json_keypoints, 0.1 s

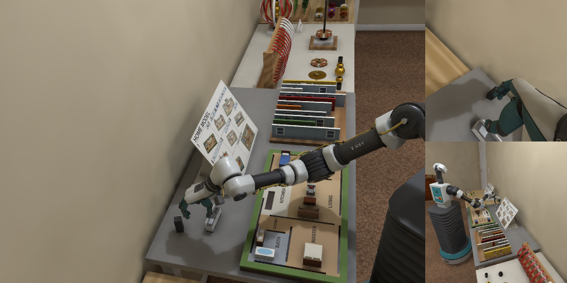R 541 -567 98, 5 -4 -100, 76 -65 7, 54, tips 15 12 124, 23 81 125, 7 81 125, -10 40 66, -22 39 59. Base. Camera 897 208 1078, -40 -67 -62, -80 58 -12
{"arm": {"points": [534.5, -561.7, 217.4, 512.7, -542.5, 95.3, 568.8, -590.6, 100.1], "thumb": [15.3, 12.1, 124.3], "index": [23.2, 81.2, 125.2], "middle": [6.5, 81.2, 125.4], "ring": [-9.8, 40.2, 65.9], "little": [-21.6, 39.4, 59.2]}, "base": [0.0, 0.0, 0.000]}

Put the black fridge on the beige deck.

{"arm": {"points": [548.1, -577.8, 221.3, 525.8, -560.2, 98.9, 583.6, -606.4, 104.2], "thumb": [14.9, 11.6, 124.3], "middle": [6.5, 81.8, 125.3], "ring": [-9.9, 40.1, 66.0], "little": [-21.5, 39.4, 59.3]}}
